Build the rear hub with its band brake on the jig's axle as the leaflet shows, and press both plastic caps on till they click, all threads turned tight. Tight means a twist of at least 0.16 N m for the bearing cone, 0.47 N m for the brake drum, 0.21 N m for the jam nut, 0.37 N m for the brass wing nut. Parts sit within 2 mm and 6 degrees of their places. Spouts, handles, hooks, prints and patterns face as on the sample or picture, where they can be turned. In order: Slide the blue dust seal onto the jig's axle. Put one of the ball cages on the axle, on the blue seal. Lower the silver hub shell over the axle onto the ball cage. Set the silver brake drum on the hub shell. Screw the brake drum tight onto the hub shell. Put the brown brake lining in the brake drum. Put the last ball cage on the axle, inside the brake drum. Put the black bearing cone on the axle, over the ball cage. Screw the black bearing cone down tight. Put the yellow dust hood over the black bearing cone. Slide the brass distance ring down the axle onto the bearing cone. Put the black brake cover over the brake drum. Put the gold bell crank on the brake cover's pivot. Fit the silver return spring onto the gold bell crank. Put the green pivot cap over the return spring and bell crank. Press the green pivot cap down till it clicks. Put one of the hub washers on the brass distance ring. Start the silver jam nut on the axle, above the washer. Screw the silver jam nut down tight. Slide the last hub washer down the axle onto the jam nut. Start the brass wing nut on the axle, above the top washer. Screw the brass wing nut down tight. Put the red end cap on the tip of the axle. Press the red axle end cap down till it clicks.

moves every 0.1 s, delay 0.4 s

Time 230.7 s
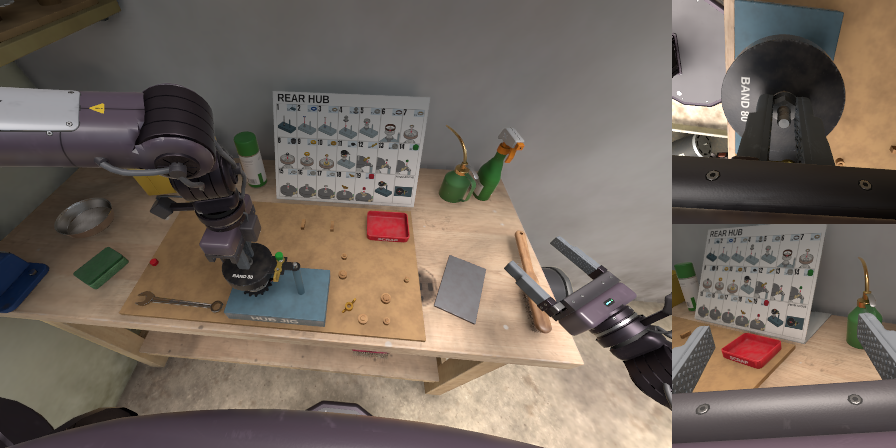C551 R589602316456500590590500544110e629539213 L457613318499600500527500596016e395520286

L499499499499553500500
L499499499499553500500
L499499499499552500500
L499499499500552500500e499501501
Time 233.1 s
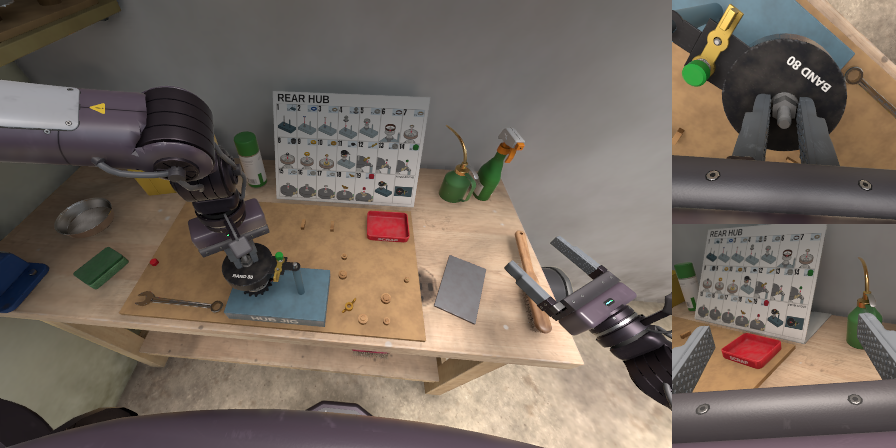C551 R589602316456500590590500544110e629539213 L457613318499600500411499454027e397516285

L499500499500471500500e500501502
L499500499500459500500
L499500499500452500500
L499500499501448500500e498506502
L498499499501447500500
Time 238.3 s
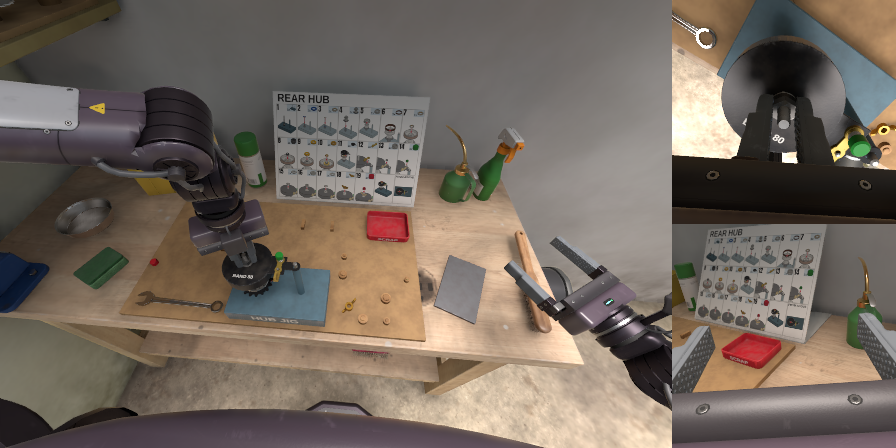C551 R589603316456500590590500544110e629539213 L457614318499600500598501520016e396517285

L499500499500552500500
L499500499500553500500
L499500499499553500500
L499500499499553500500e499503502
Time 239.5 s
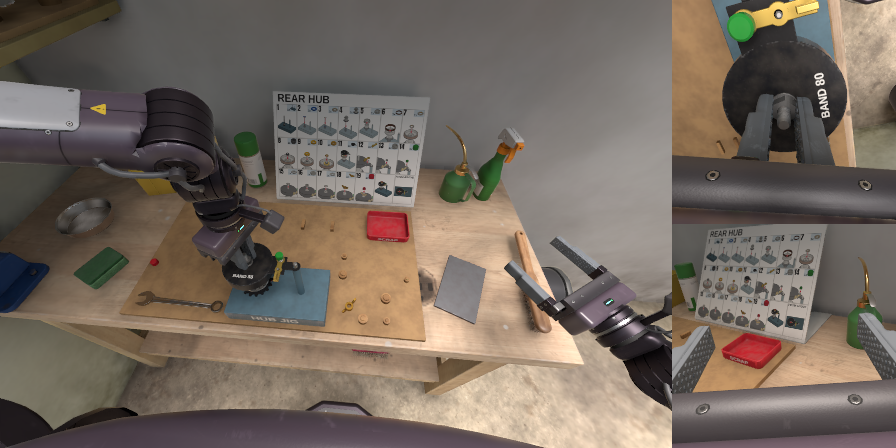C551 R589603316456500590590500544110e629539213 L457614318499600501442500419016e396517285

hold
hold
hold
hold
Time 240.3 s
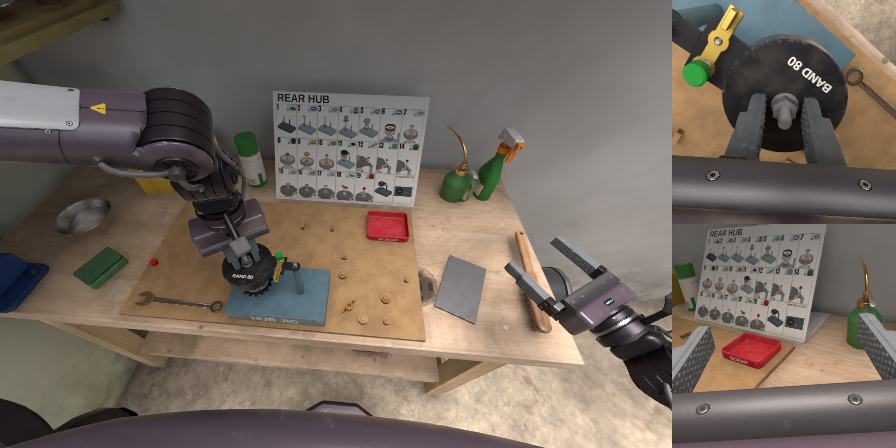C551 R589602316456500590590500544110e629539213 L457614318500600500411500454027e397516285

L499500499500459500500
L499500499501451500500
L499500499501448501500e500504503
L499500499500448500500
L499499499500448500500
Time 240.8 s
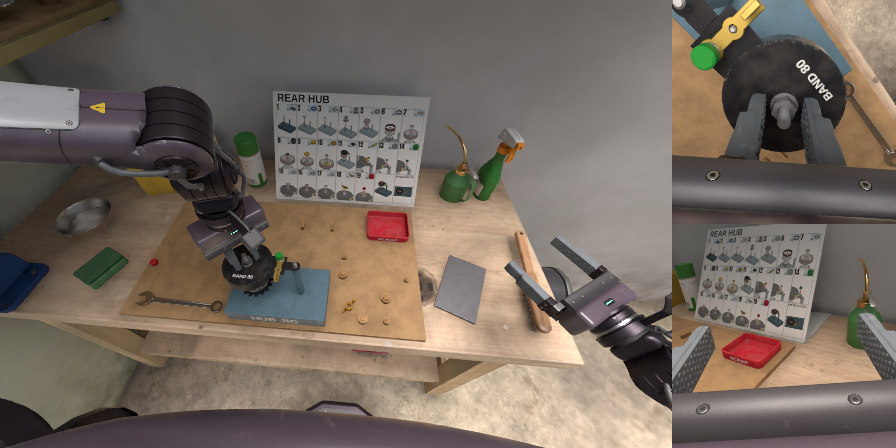C551 R589602316456500590590500544110e629539213 L457614318500600499435499424027e396518285

L499499499500447500500e499504502
L499500499501447500500
L498500499501448500500
L499500499501448500500e499504502
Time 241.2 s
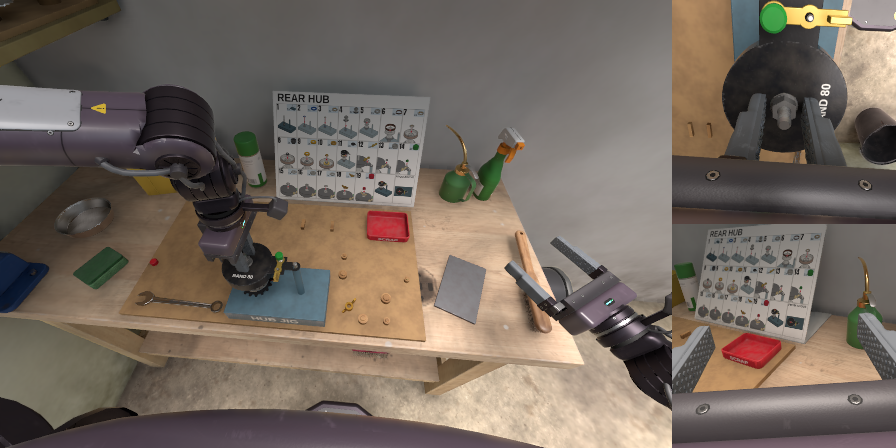C551 R589602316456500590590500544110e629539213 L457614318499600499508499400027e395521286

L499499499500447500500
L499500499500447500500
L499500499501447500500e501504502
L499500499501448500500e504495500
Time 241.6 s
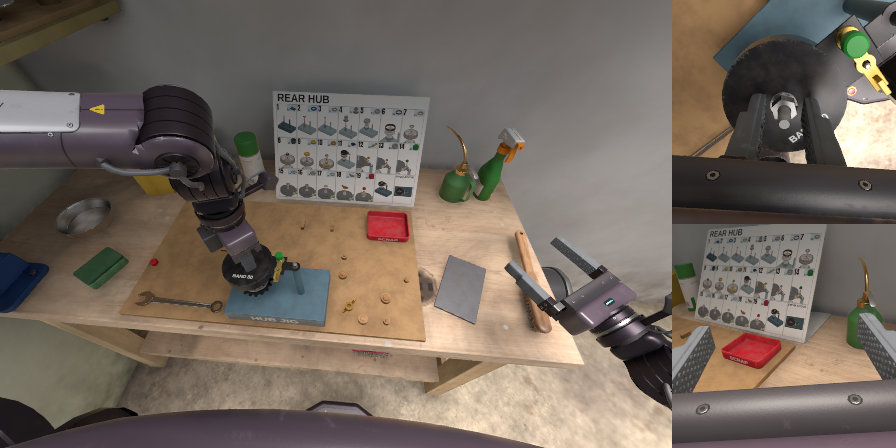C551 R589603316456500590590500544110e629539213 L457614318499600500577500436027e394523286

L499499499500448500500e504493500
L499499498500448500500
L499500499500448500500
L499500499500447500500e500504502
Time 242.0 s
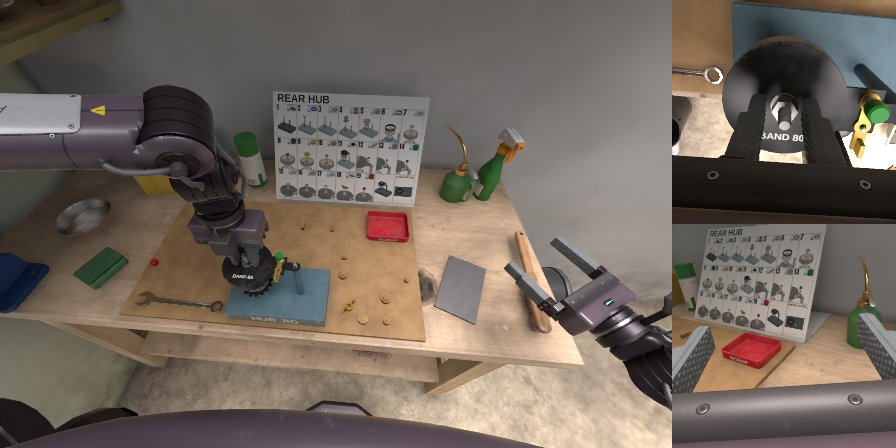C551 R589603316456500590590500544110e629539213 L457614318499600500599501510027e394524286

L499499499501447500500e503494499
L499499499501447500500e504493499
L499499499500447500500
L499500498500448500500
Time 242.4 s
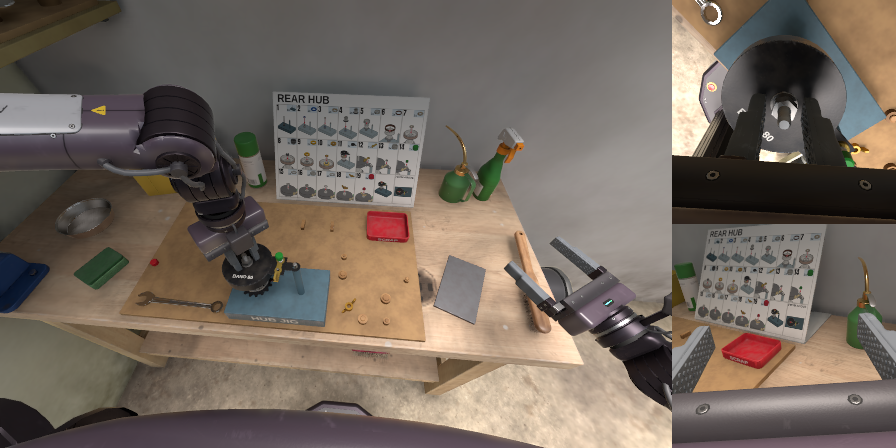C551 R589603316456500590590500544110e629539213 L457614318500600499562501578027e393525287

L499500499500448500500e500504502
L499500499500448500500e503495500
L499500499500449500500e504494500
L499499499501458500500
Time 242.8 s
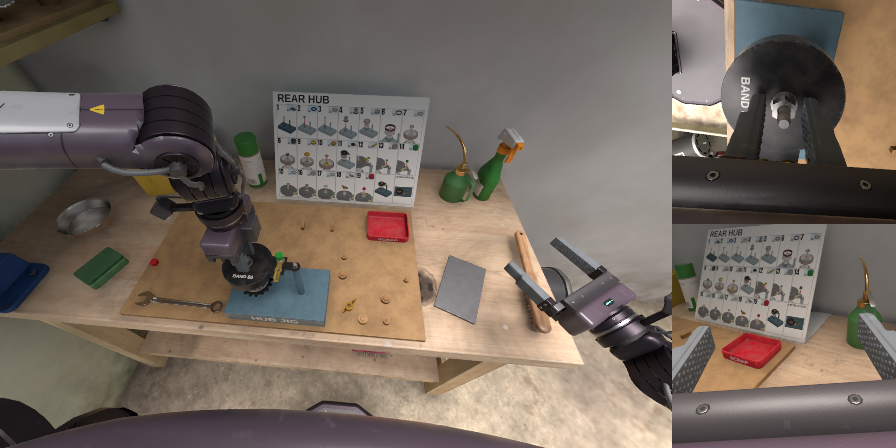C551 R589603316456500590590500544110e629539213 L457614318499600500487500599027e393524287

L499499499501470500483
L499500499500484500500
hold
L499500499500499500500
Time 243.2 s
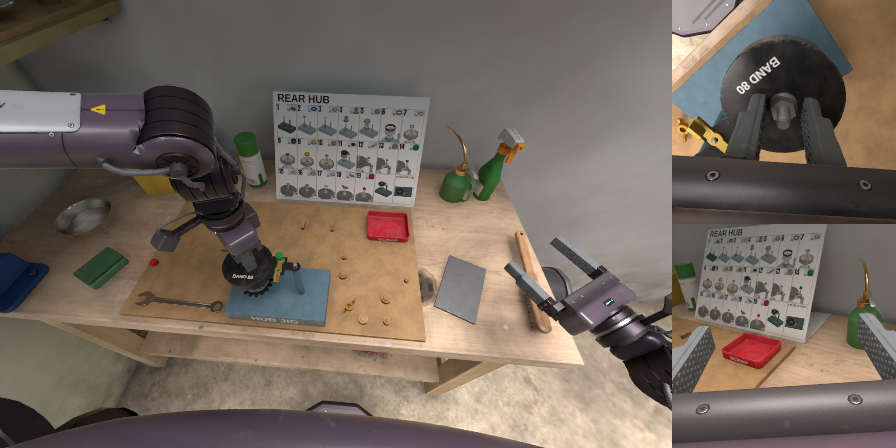C551 R589603316456500590590500544110e629539213 L457614318499600500424500565027e394523286

hold
hold
hold
L499499499500500500493
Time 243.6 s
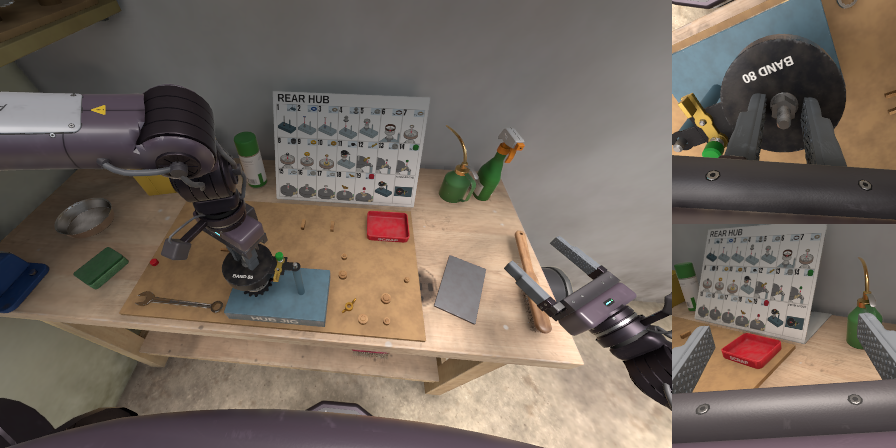C551 R589603316456500590590500544110e629539213 L457614318499600500416500554017e394524287

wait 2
L499499499500514500500
L499499499500530500500e503495500
L499499499500541500500
L499499499500548500500e503494499
L499499499499552500500
L499499499499553500500
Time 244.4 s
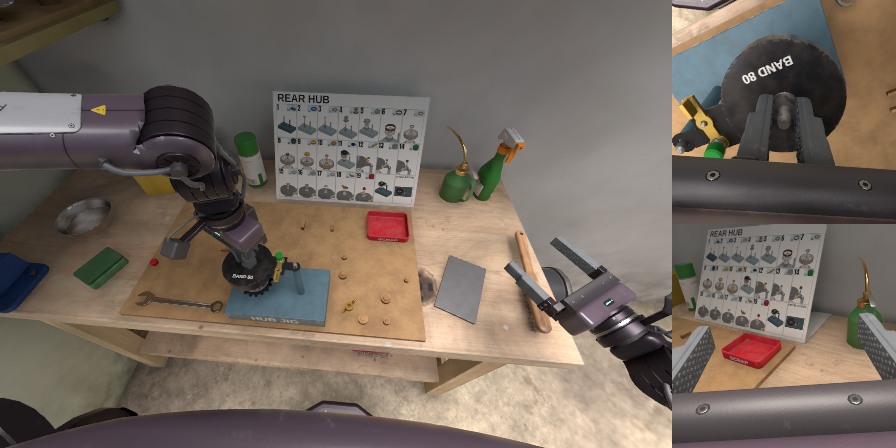C551 R589603316456500590590500544110e629539213 L457614318499600500424500565016e394523286

L499499499499552500500e502492499
L499499499499552500500
L499499499499553500500
L499499499499553500500e504494500
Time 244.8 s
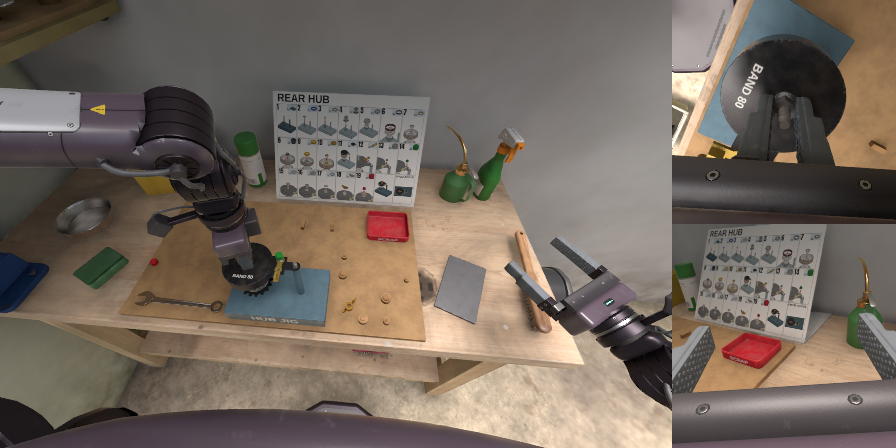C551 R589602316456500590590500544110e629539213 L457614318499600500488500599016e395521286

L499499499499552500500
L499499499499552500500e504492499
L499499499499553500500
L499499499500553500500e500503501
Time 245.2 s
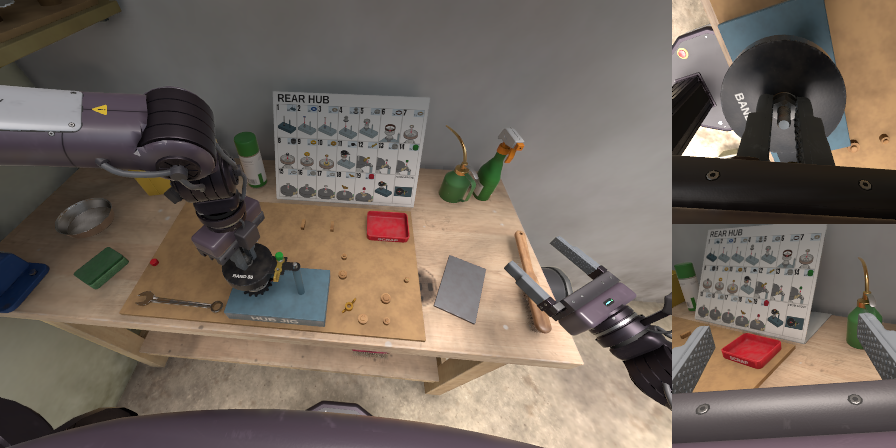C551 R589603316456500590590500544110e629539213 L457614318499600500562501578016e396518285

L499499499500552500500
L499499499499552500500
L499499499499553500500
L499499499499553500500e500502502
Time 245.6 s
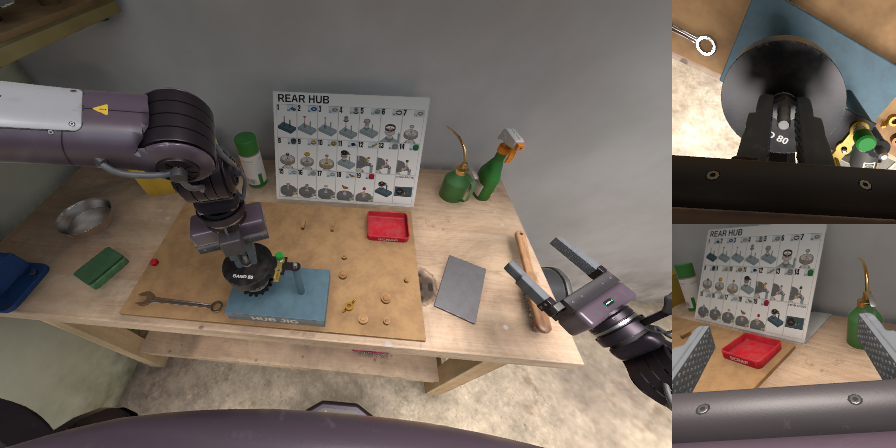C551 R589603316456500590590500544110e629539213 L457614318499600500599501510016e396517285

L499499499499552500500
L499499499499552500500
L499499499499553500500
L499499499499553499500e500501501
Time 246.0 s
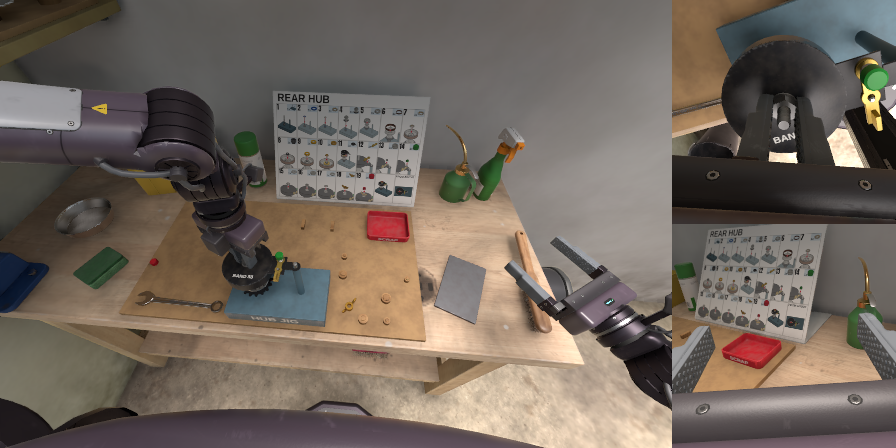C551 R589602316456500590590500544110e629539213 L457614318499600500577501436016e396517285

L499499499499552500500
L499499499499552500500
L499499499499553500500
L499499499499551500500
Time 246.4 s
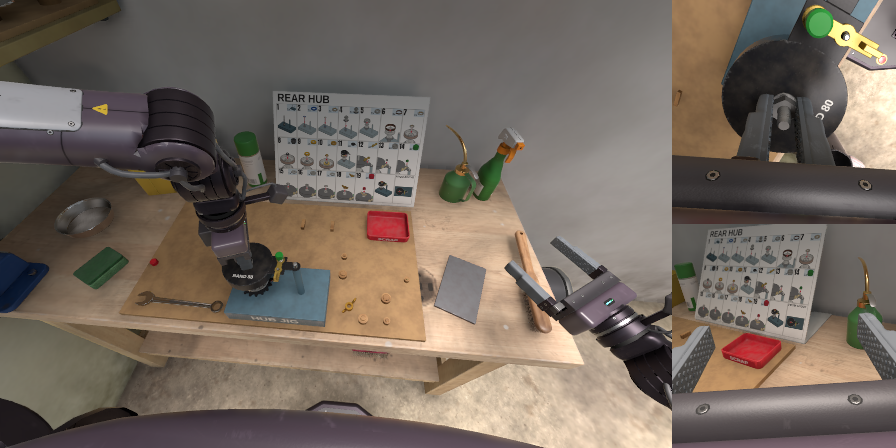C551 R589602316456500590590500544110e629539213 L457614318499600500508500400016e396517285

L499499499499541500500
L499499499499530500511
L499499499499517500500
hold
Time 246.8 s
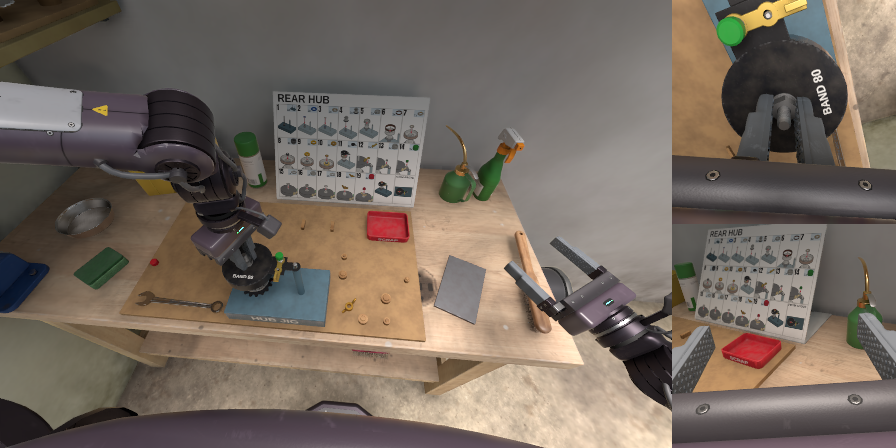C551 R589603316456500590590500544110e629539213 L457614318499600500434500425016e397516285

hold
hold
hold
hold
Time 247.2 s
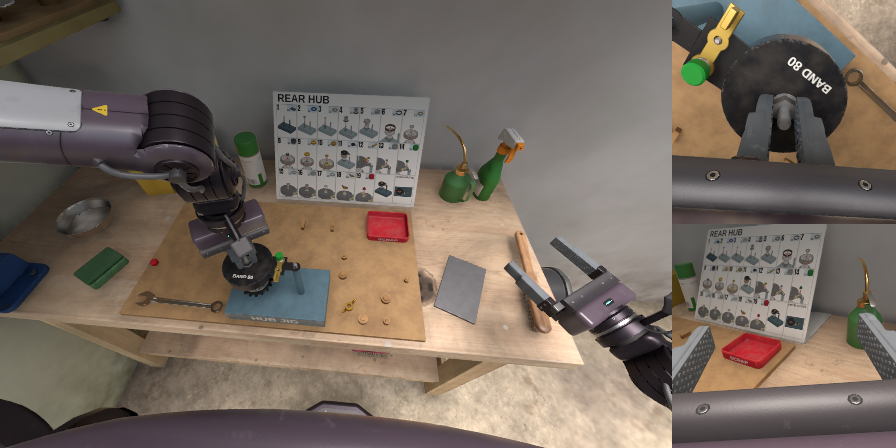C551 R589603316456500590590500544110e629539213 L457614318499600500411499454016e397515285

hold
hold
L499500498500486500500
L499500499500471500500e500501501
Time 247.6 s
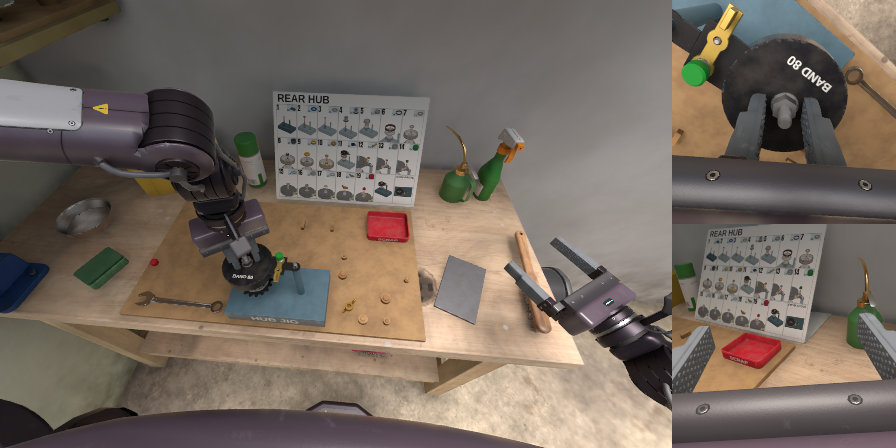C551 R589603316456500590590500544110e629539213 L457614318499600500411499454027e397515285

L499500499501459500500
L499499499501452500500
L498500498500449500500
L498500499500448500500e499505502
L499500499501447500500
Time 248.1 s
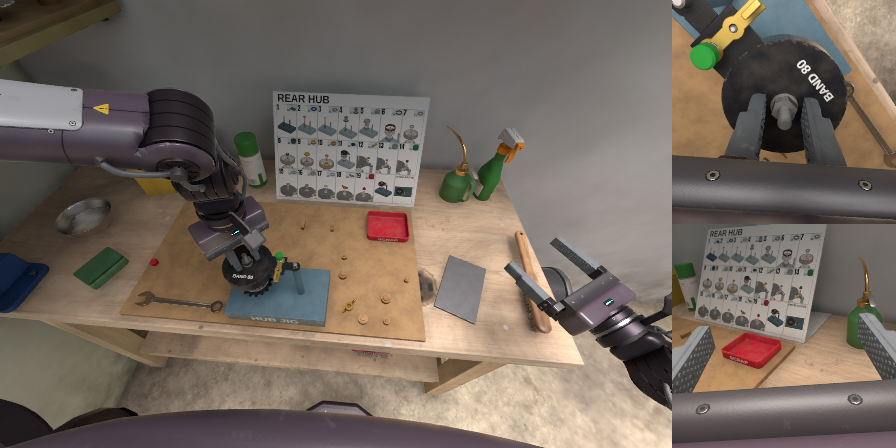C551 R589603316456500590590500544110e629539213 L457614318499600500435499424027e397516285

L500499499501447500500
L499499499500447500500e499505503
L499499499500448500500
L499500499501448500500
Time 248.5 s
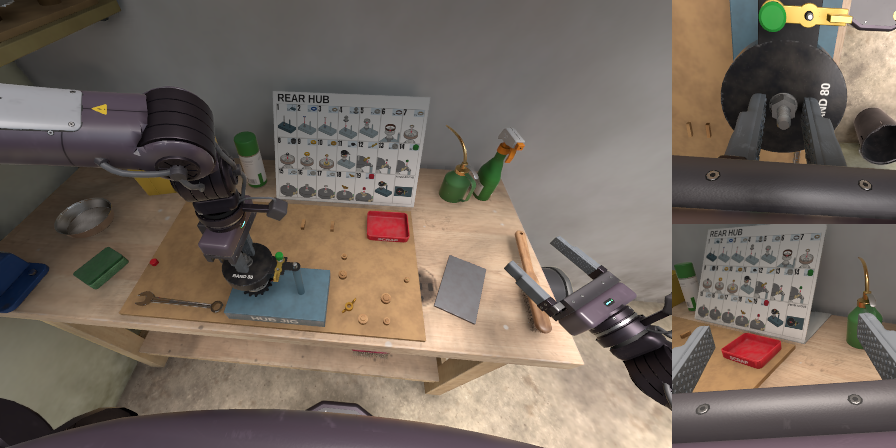C551 R589602316456500590590500544110e629539213 L457614318499600500508500400027e396519285

L499500499501447500500e500505502
L498500499500447500500
L499499499500448500500
L499499499501448500500e499503501
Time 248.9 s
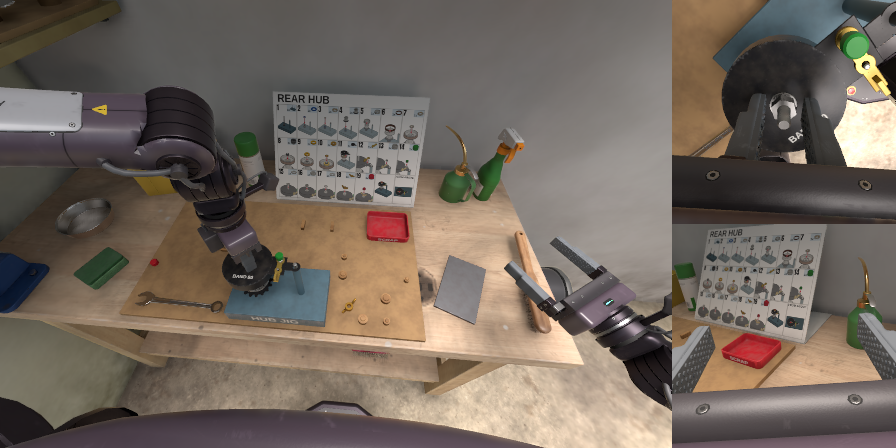C551 R589603316456500590590500544110e629539213 L457614318499600500577500436027e394522286

L499500499501447501500
L499500499500447500500
L499500499500447500500e502496500
L499499499500448500500
